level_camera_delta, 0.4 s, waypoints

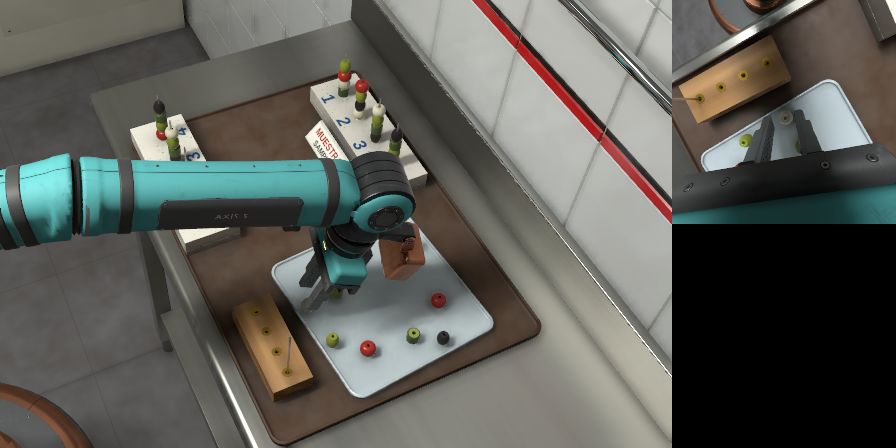R 21 1077 706, -35 93 -8, -22 0 98, 28. Camera 1132, 4 79 61, 100 -5 0

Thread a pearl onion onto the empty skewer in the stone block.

R500528501500500500500
